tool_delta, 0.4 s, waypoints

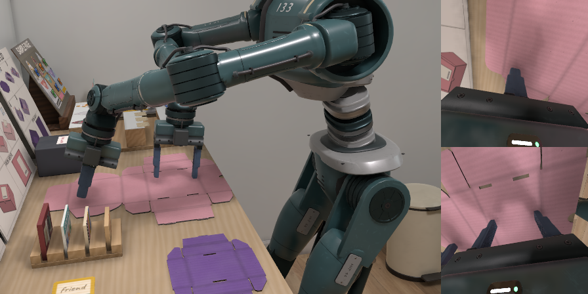R -128 429 1181, -15 99 -5, 97 15 20, 80. L -322 424 1074, -34 94 -7, 92 35 18, 0. Base. Camera 451, -2 30 95, 100 5 0

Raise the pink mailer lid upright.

R502499512483478502501 L453461498500499498500 B500500500
